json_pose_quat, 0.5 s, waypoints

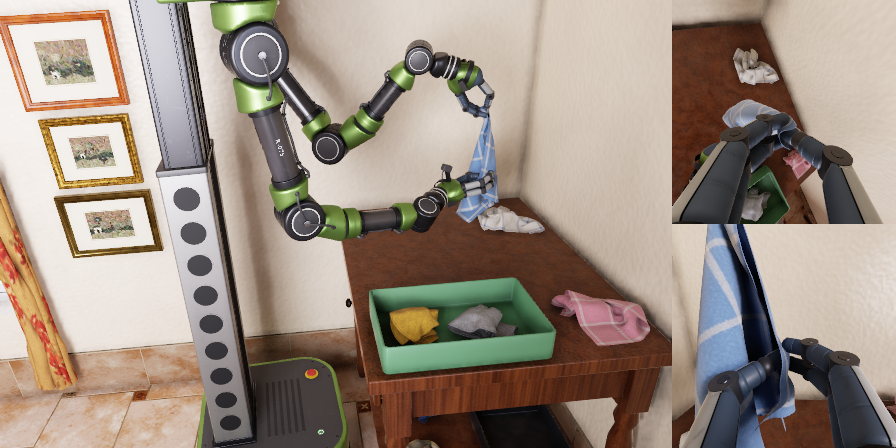R 685 -48 1028, 97 4 24, 4 -100 0, 0, tips 0 -4 140, 12 6 143, -12 7 143. L 676 -5 1203, 57 12 -81, 73 -52 44, 0, tips 0 3 144, 12 -3 147, -12 0 145. Base. Camera 90 -1291 1542, 12 89 -43, 99 -15 -5
{"right": {"position": [0.685, -0.048, 1.028], "rotation": [0.015, -0.615, -0.012, -0.788], "gripper": 0.000, "thumb": [0.000, -0.004, 0.140], "index": [0.012, 0.006, 0.143], "middle": [-0.012, 0.007, 0.143]}, "left": {"position": [0.676, -0.005, 1.203], "rotation": [0.096, 0.823, 0.478, 0.291], "gripper": 0.000, "thumb": [0.000, 0.003, 0.144], "index": [0.012, -0.003, 0.147], "middle": [-0.012, 0.000, 0.145]}, "base": [0.000, 0.000, 0.000]}

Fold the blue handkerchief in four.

{"right": {"position": [0.683, -0.053, 1.004], "rotation": [0.015, -0.616, -0.013, -0.788], "thumb": [0.000, -0.008, 0.144], "index": [0.012, 0.009, 0.145], "middle": [-0.012, 0.009, 0.145]}, "left": {"rotation": [0.096, 0.823, 0.479, 0.291], "thumb": [0.000, -0.026, 0.124], "index": [0.012, 0.023, 0.131], "middle": [-0.012, 0.022, 0.131]}}
